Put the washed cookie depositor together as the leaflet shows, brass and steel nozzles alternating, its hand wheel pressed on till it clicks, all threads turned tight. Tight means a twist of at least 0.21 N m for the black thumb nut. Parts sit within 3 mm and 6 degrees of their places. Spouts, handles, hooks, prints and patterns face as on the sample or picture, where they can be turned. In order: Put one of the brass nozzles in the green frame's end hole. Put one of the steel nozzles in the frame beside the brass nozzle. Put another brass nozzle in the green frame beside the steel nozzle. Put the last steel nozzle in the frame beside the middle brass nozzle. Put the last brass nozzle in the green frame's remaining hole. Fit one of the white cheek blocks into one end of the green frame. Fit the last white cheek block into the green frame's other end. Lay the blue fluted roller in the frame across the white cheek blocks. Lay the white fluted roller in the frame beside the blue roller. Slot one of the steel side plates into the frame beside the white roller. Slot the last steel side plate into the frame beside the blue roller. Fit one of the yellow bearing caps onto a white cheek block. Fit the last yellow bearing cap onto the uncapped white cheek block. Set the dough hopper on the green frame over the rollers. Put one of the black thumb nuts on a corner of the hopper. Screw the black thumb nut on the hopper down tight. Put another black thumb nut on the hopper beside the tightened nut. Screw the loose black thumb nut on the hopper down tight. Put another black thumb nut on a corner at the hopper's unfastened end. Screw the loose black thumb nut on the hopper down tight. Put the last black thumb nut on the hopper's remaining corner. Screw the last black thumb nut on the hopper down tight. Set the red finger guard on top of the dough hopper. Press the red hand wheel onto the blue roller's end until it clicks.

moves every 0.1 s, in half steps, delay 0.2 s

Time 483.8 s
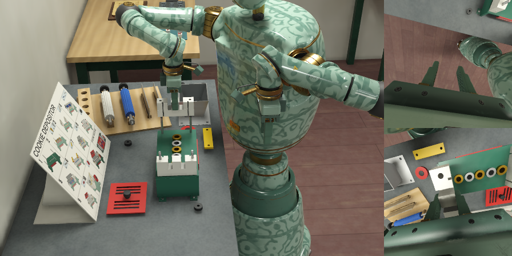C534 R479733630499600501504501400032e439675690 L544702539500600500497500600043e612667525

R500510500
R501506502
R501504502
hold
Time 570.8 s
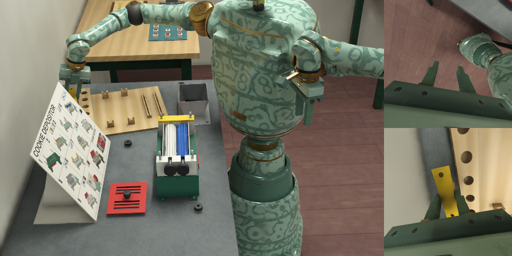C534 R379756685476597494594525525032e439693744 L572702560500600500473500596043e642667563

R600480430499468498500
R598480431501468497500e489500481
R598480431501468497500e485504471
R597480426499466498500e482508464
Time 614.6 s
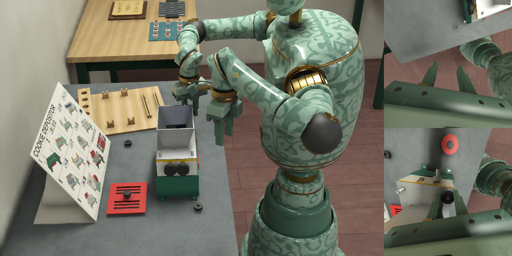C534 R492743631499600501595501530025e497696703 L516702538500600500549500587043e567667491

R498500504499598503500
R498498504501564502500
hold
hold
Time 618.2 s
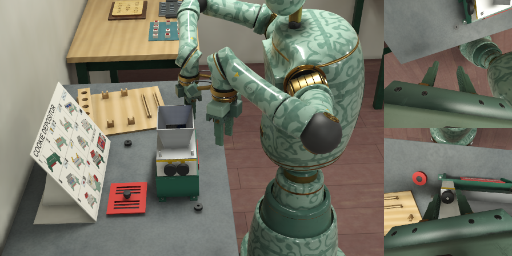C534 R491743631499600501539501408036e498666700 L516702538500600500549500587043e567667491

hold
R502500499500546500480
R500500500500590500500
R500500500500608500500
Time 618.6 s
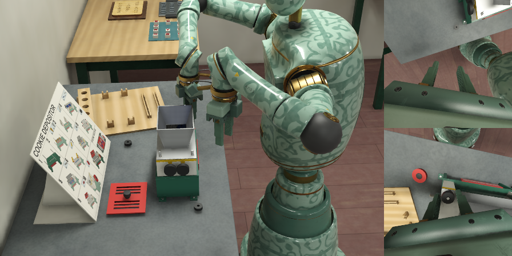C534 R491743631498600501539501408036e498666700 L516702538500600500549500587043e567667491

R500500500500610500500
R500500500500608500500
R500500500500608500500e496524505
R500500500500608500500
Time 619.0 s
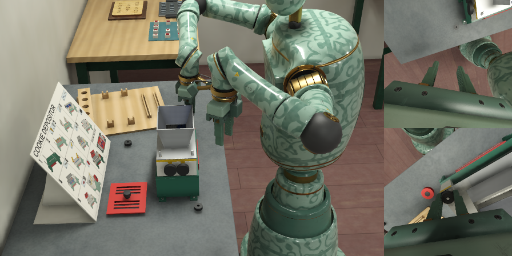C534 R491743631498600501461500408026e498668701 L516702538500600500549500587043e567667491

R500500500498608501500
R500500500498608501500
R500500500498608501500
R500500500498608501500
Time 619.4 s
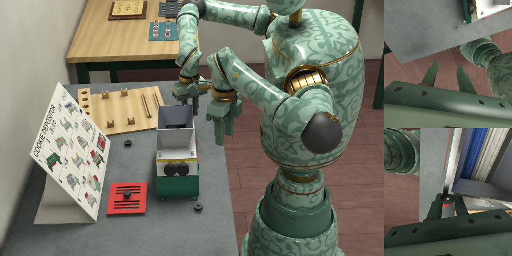C534 R491743631498600501406499465026e497673702 L516702538500600500549500587043e567667491

R500500500498608501500
R500500500500608500500
R498500501500606500500
R498500501498608501500
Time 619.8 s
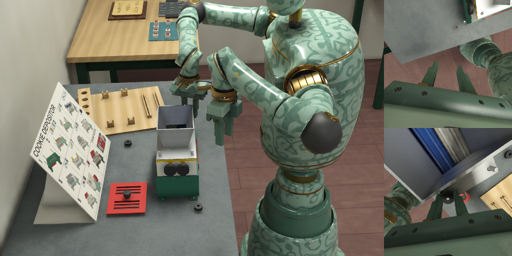C534 R492743631498600501406498535026e497677703 L516702538500600500549500587043e567667491

R498500501498608501500
R498498501498608501500e499534503
R498498501500608500500
R498498501498608501500
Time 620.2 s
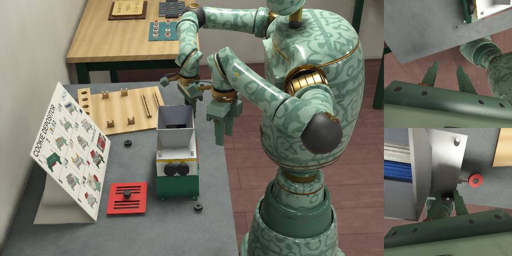C534 R492743631498600501470499595026e496682703 L516702538500600500549500587043e567667491

R498498501498608501500
R498498501498608501500
R498498501498608501500
R498498501498608501500
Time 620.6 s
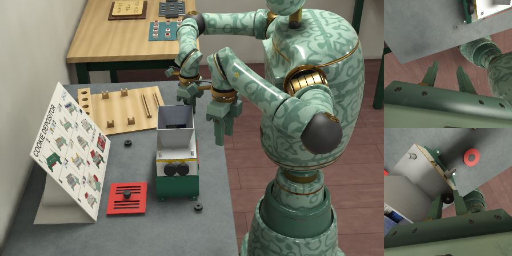C534 R492743631499600501549500587025e496689703 L516702538500600500549500587043e567667491

R498498501498608501500
R497498502499608503500
R497498502499608503500
R497498502499608503500
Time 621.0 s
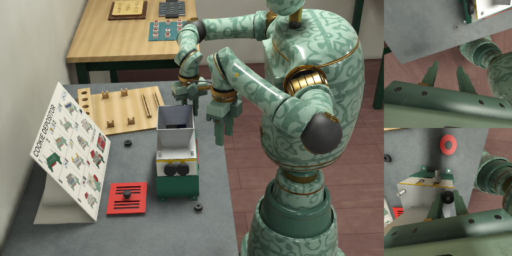C534 R492743631499600501597501525025e497696703 L516702538500600500549500587043e567667491

R498498504499600503500e507538493
R498498504499562503500
R498498504499524503500
hold
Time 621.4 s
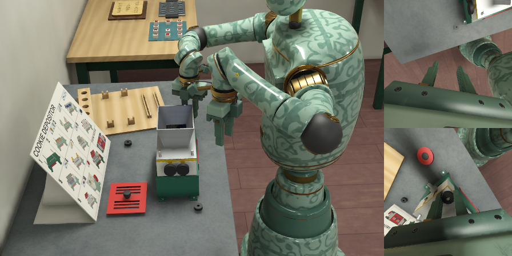C534 R492743631499600501588501453025e498703702 L516702537500600500549500587043e567667491

hold
R498498504501454502511
R498498504501408502500
R498498501502390499500
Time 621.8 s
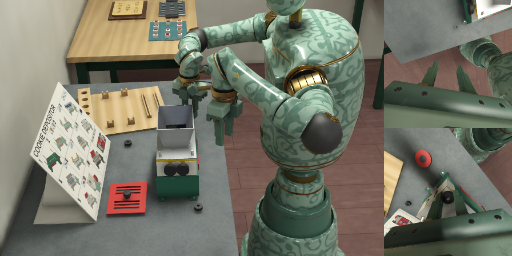C534 R492743631499600500587501452025e498705702 L516702538500600500549500587043e567667491

R502500499502390499500
R502498499500392500500
R503498501500394500500
R503498501500394500500
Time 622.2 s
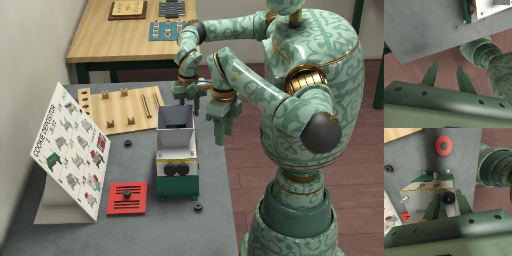C534 R491743631499600501596501529036e497698703 L516702538500600500549500587043e567667491

R502500499500392500500
R500498500500392500500
R500498500500394500500
R500498500500394500500
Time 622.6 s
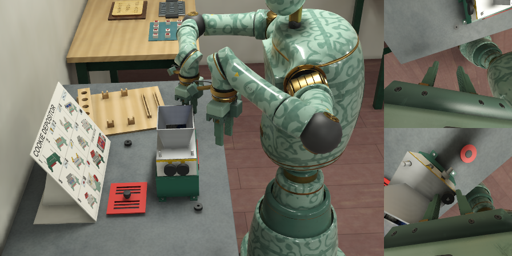C534 R491743631498600501553500585036e497691704 L516702538500600500549500587043e567667491

R502500499500392500500
R502498499500392500500
R500498500500392500500
R500498500500392500500
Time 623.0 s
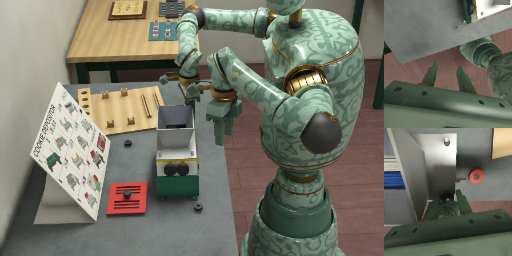C534 R491743631498600501466499594036e496684703 L516702538500600500549500587043e567667491

R501500502500394500500
R501498502500394500500
R502498499500392500500
R502500499500392500500
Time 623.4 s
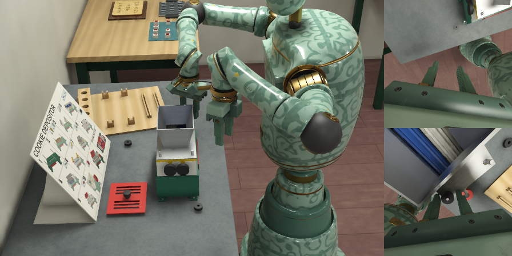C534 R491743631498600501409498541036e497678703 L516702538500600500549500587043e567667491

R500500500500392500500
R500498500500392500500
R502498499500392500500
R502498499500394500500
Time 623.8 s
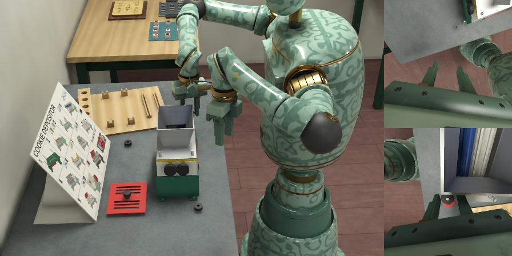C534 R491743631498600501408499461036e497673702 L516702538500600500549500587043e567667491

R501498502501394502500
R501498502501392502500
R501500502502392499500
R500500500502394499500
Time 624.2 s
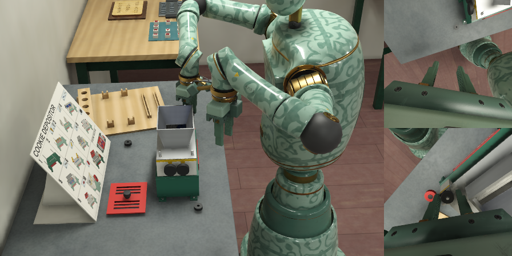C534 R491743631498600501455500411036e498669701 L516702538500600500549500587043e567667491

R500500500500400500500
R502498499500436500500
hold
hold
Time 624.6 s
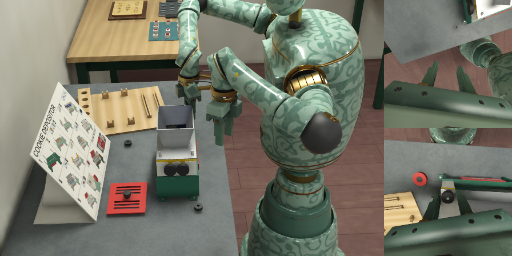C534 R491743631498600501531501405036e498666700 L516702538500600500549500587043e567667491

hold
R501500502500544500480
R501500502500590500500
R500500500500608500500e496522508
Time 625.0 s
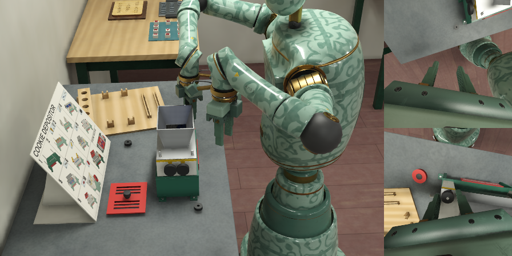C534 R491743631498600501537501407036e498665700 L516702538500600500549500587043e567667491

R500500500498608501500
R500500500498608501500
R500500500498608501500
R500498500498608501500
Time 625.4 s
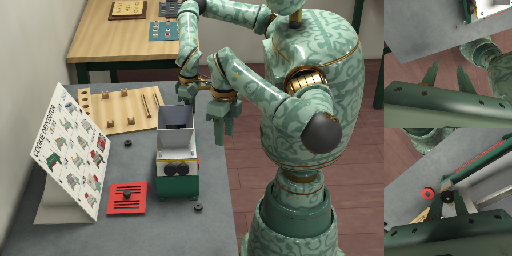C534 R491743631498600501460500408026e498669701 L516702538500600500549500587043e567667491

R500498500498608501500
R500498500498608501500
R500498500498608501500
R500498500498608501500
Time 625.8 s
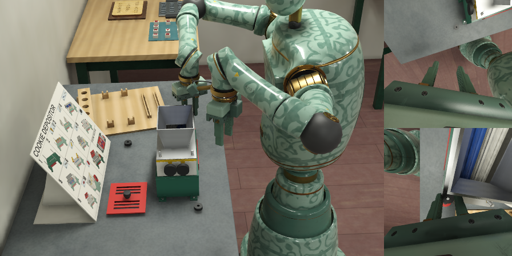C534 R491743631499600502406499466026e497672701 L516702538500600500549500587043e567667491

R500498500498608501500
R500498500498606501500
R498498501498608501500
R498498501498608501500e499530506
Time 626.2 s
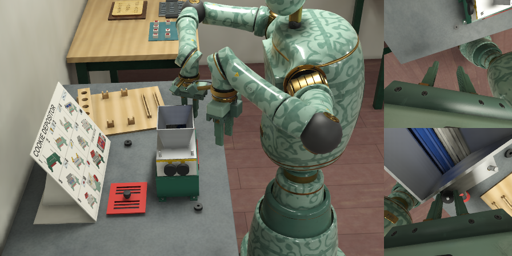C534 R492743631499600501411498545026e497677703 L516702538500600500549500587043e567667491

R498498501500608500500
R498498501500608500500
R498498501498608501500
R498498501499608503500
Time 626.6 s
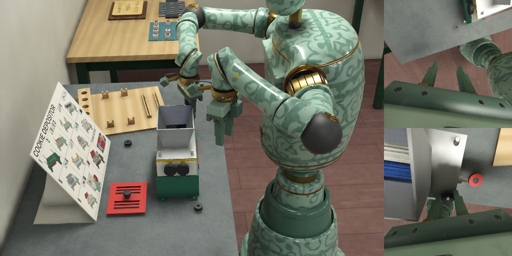C534 R492743631499600501471499596026e496683703 L516702538500600500549500587043e567667491

R498498501501608502500
R498498501498608501500
R498498501498608501500
R498498501498608501500
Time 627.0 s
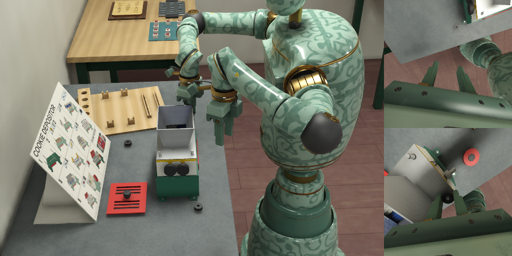C534 R492743631498600501549500587026e496688703 L516702538500600500549500587043e567667491

R498498501498608501500e503536498
R497498502498608501500
R497498502499608503500
R497498502499608503500
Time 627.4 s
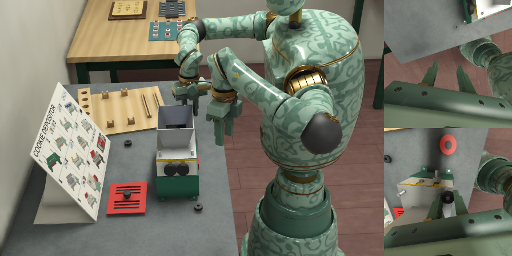C534 R492743631499600501597501524025e497695703 L516702538500600500549500587043e567667491

R498498504499600503500
R498498504499562503500
R498498504501522502500
hold
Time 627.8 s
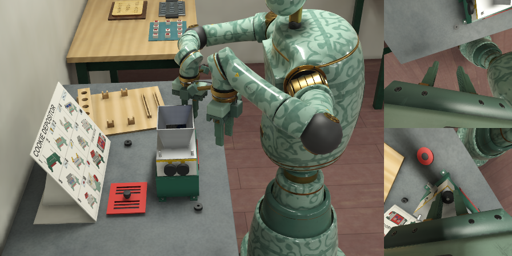C534 R492743631499600501588502452025e498702702 L516702537500600500549500587043e567667491

hold
R497498502500454500511
R497498502500408500500
R499498503501390502500
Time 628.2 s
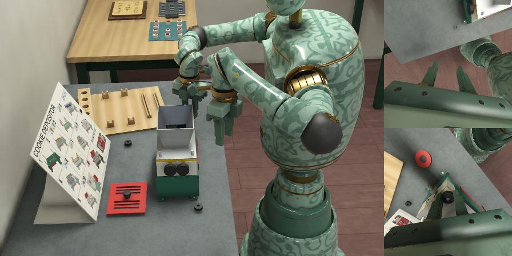C534 R492743631499600501587501451025e498703702 L516702538500600500549500587043e567667491

R503498501501390502500
R504498499502392499500
R502500499502392499500
R500500500500392500500
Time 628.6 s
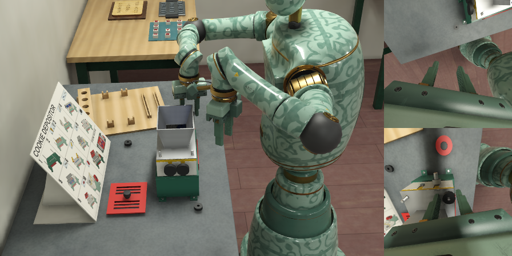C534 R491743631498600501596502529036e497696703 L516702538500600500549500587043e567667491

R500498500500392500500
R503498501500394500500e500476500
R503498501500394500500
R501500502500392500500
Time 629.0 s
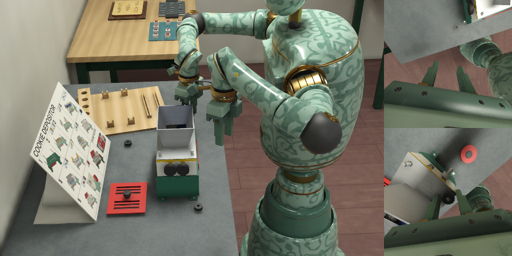C534 R491743631498600501544500590036e496689704 L516702538500600500549500587043e567667491

R500498500500392500500
R502498499502392499500
R502498499502392499500
R500498500500392500500
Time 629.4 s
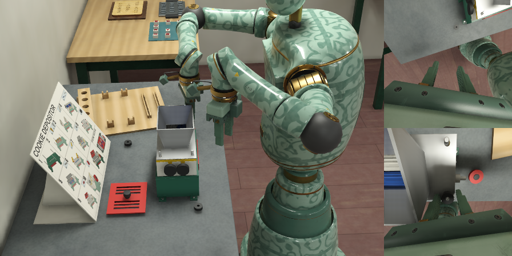C534 R491743631498600501466499594036e496683704 L516702538500600500549500587043e567667491

R500498500500392500500
R501500502500392500500
R500500500500392500500
R502498499500392500500
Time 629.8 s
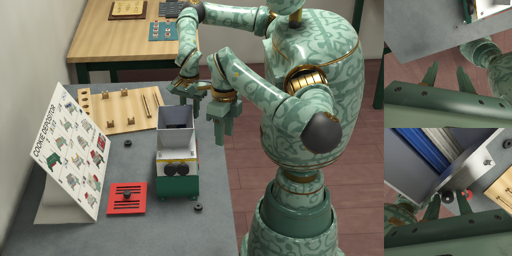C534 R491743631498600501408498539036e497677702 L516702538500600500549500587043e567667491

R502498499500392500500
R500498500500392500500
R503500501500392500500
R501500502500392500500
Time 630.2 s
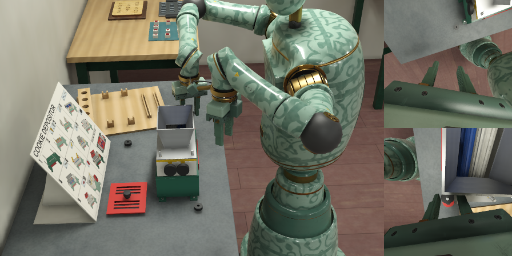C534 R491743631498600501408499460036e497672702 L516702538500600500549500587043e567667491

R500498500502392499500
R500498500502392499500
R502498499500392500500
R503500501500394500500
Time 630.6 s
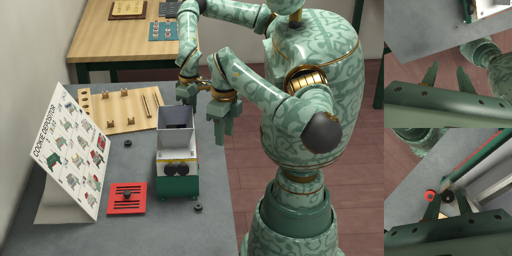C534 R491743631498600501466500406036e498668701 L516702538500600500549500587043e567667491

R500500500500400500500
R500498500500436500500
R500498500
hold
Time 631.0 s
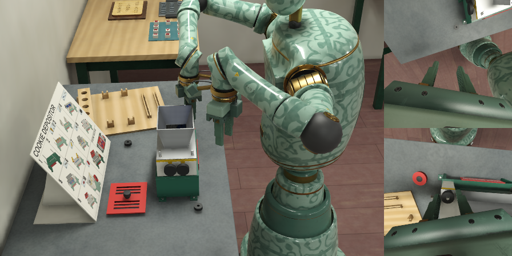C534 R491743631498600501539501408036e498665700 L516702538500600500549500587043e567667491

hold
R501500502500544500480
R501500502500586500500
R500498500500602500500
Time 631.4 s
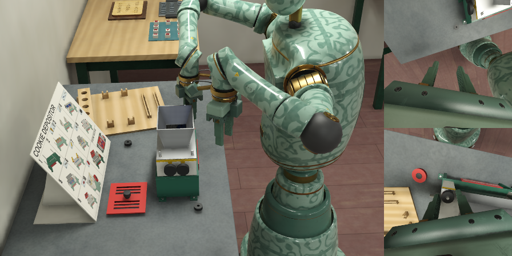C534 R491743631498600501539501408034e498665700 L516702538500600500549500587043e567667491

R502498499500602500500e496518505
R502498499500602500500
R502498499500604500500
R500498500498604501500
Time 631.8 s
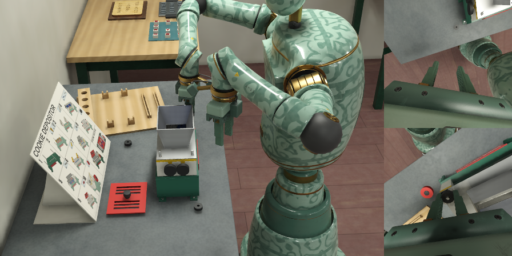C534 R491743631498600501466500406025e498668700 L516702538500600500549500587043e567667491

R500498500498602501500
R500498500498602501500
R500498500498604501500
R500498500498604501500
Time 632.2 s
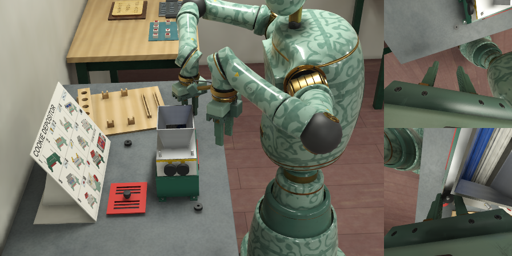C534 R491743631499600501410499457025e497671701 L516702538500600500549500587043e567667491

R499498498498602501500e497528507
R499498498498602501500
R499498498498604501500
R499498498499604503500
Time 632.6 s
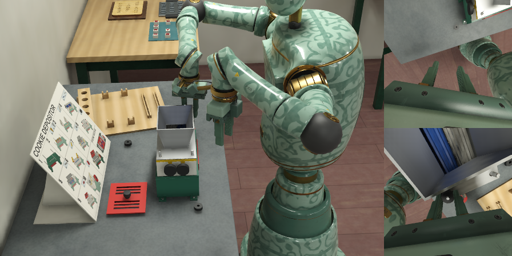C534 R492743631499600501403499523025e497676702 L516702538500600500549500587043e567667491

R497498499499602503500
R498498501499602503500
R498498501499604503500
R498498501499604503500
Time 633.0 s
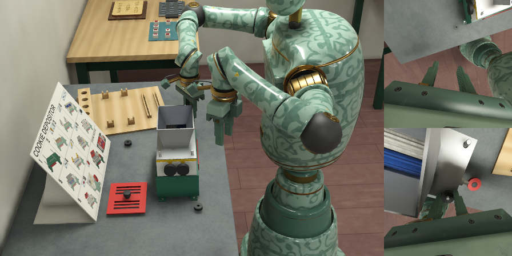C534 R492743631499600501455499589025e496681703 L516702538500600500549500587043e567667491

R498498501499604503500
R497498502498606501500
R497498502498608501500
R498498501500610500500
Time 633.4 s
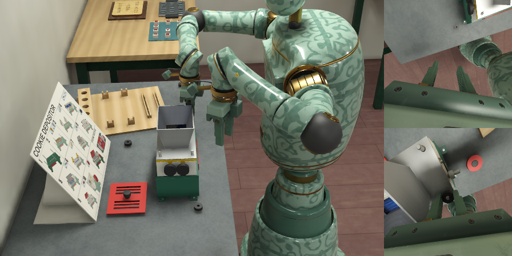C534 R492743631498600501528500596025e496686703 L516702538500600500549500587043e567667491

R502498499500602500500
R502500499500564500500
R502500499498524501500
Re502510499
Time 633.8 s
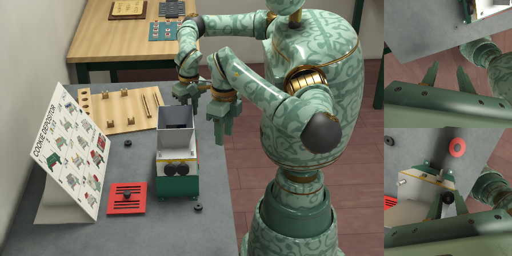C534 R491743631498600501585501552026e497692703 L516702538500600500549500587043e567667491

hold
hold
R501500497500526500500
R501500497500546500500
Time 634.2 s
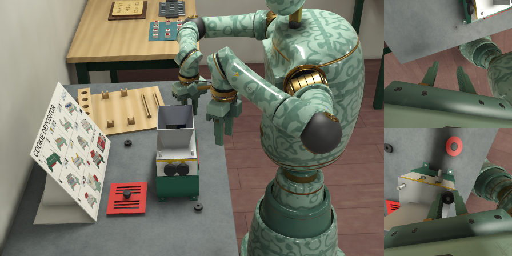C534 R491743631498600501587501549025e497693703 L516702538500600500549500587043e567667491

R499500498498538501500
hold
R498500501500508500500
hold
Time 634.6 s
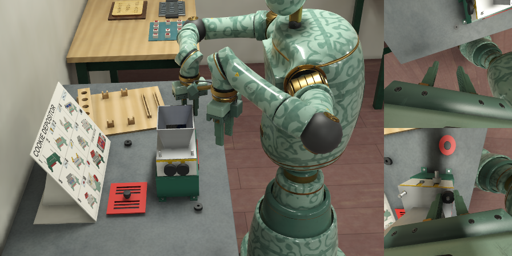C534 R492743631498600501595501530026e497695703 L516702538500600500549500587043e567667491

R498500501500506500511
hold
hold
hold
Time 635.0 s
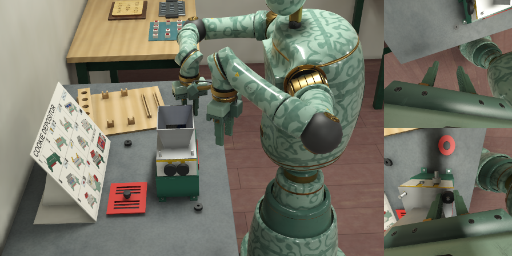C534 R491743631498600501596501529037e497695703 L516702538500600500549500587043e567667491

R503494501
R501468502
R500442507500502500500
R498440543500506500500
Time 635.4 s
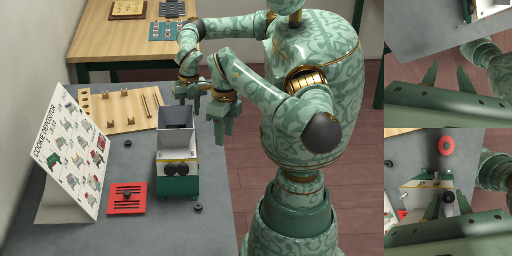C534 R491742631498600501596501527037e497695703 L516702538500600500549500587043e567667491

R495456581500512500500
R492490609500518500500
R490520620500520500500
R491536625501522497500
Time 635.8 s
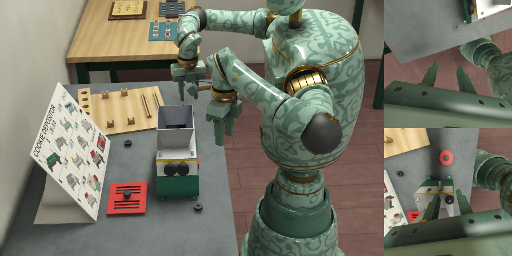C534 R491732640498600501597502522037e499688712 L516702538500600500549500587043e567667491

R491538625502522499500
R491538625500524500500
R491538625500524500500
R491536625502526499500
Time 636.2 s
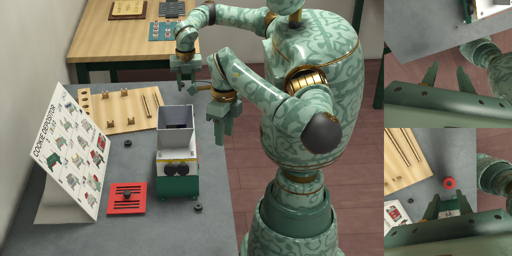C534 R488739670499600500600501504037e511692735 L516702538500600500549500587043e567667491

R491536625502526499500
R490536623502526499500
R490536623501524502500
R490536623501524502500
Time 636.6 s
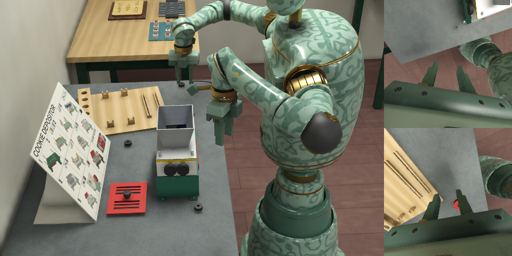C534 R485747697500600500599500485037e530694752 L516702538500600500549500587043e567667491

R491536625500524500500
R490536623500524500500
R489536622500522500500
R490538620503520501500
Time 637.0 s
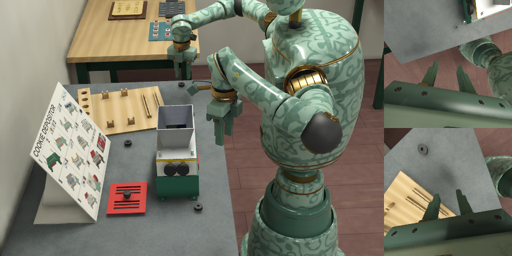C534 R483755724500600499594500467037e545693760 L516702538500600500549500587043e567667491

R492544612503516501500
R493554575501512502500
R496558537501508502500
R498538511
